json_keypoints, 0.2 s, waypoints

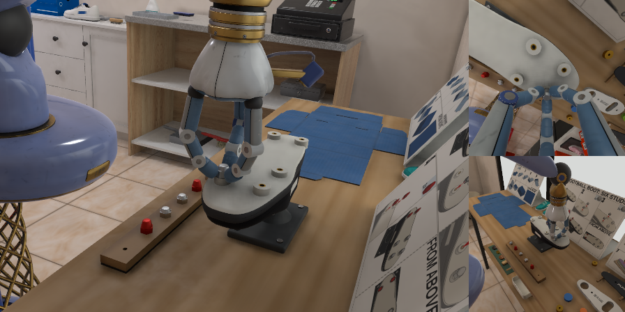R 522 -87 149, -1 1 -100, 4 -100 -1, 11, tips 0 -13 146, 11 6 146, -13 7 146. Base. Camera 703 -518 356, -34 86 -38, 91 40 8
{"arm": {"points": [523.0, -87.7, 268.9, 521.2, -71.5, 149.0, 522.4, -102.6, 148.8], "thumb": [0.0, -13.3, 145.8], "index": [11.3, 6.3, 146.2], "middle": [-12.6, 7.3, 146.0]}, "base": [0.0, 0.0, 0.000]}

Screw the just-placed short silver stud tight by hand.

{"arm": {"points": [523.0, -87.1, 269.6, 521.4, -76.4, 149.7, 522.2, -96.4, 149.6], "thumb": [0.0, -1.7, 140.3], "index": [-3.7, 0.2, 138.2], "middle": [0.6, -3.5, 138.0]}, "base": [0.2, -0.2, 0.000]}
